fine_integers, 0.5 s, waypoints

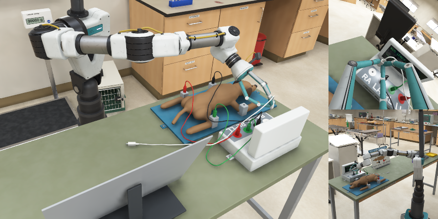R 840 181 143, 86 -16 -48, -14 -99 7, 6, tips 0 -16 199, 1 4 196, -7 3 198. Base. Camera 987 -772 728, -45 67 -59, 82 57 3
83999,18099,14253,25942,-1346,15177,559,0,-1565,19914,117,394,19641,-725,295,19789,0,0,0

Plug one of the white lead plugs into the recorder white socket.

84372,18322,13017,25986,-1348,15212,1261,0,836,18968,-685,-1606,18840,172,-1306,19191,-2,1,2
